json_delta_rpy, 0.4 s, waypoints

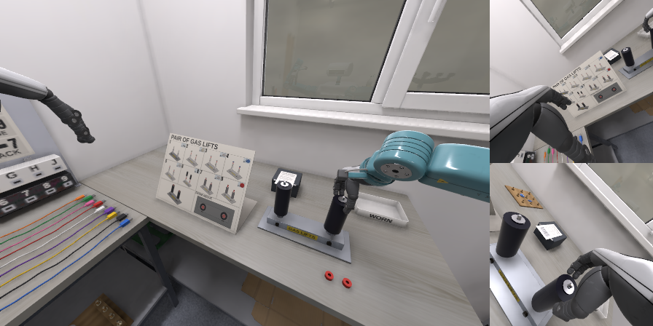R 633 -185 177, 0 0 -100, 100 -1 0, 58, tips 15 10 124, 24 83 125, 6 84 125. L 380 364 398, 0 0 -100, -100 0 0, 96, tips 15 12 123, 21 -106 124, 4 -106 125. Base. Head 12 29. Camera 219 19 500, 86 18 -48, 21 -98 0

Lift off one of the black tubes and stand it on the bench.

{"right": {"position": {"x": -0.7, "y": -0.4, "z": -12.4}, "rotation": {"roll": 0.0, "pitch": -0.1, "yaw": 0.3}, "grip": 0.46, "thumb": {"thumb_x": 0.0, "thumb_y": 7.0, "thumb_z": 0.0}, "index": {"index_x": 0.0, "index_y": -8.3, "index_z": 0.0}, "middle": {"middle_x": 0.0, "middle_y": -8.3, "middle_z": 0.0}}, "left": {"position": {"x": 0.0, "y": -0.2, "z": 0.1}}, "base": {"forward": -0.2, "left": -0.3, "turn_left": 0.0}}
